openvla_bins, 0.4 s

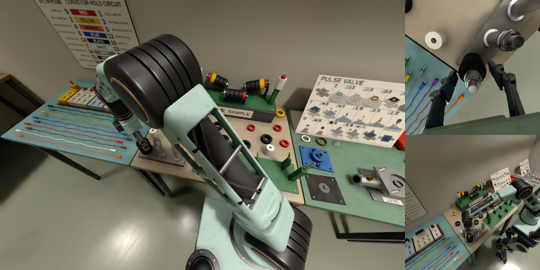R -293 32 659, 0 59 80, 67 60 -44, 74. Base. Camera 657, 0 -59 -80

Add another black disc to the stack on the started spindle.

131 88 91 133 122 110 137 128 128 128
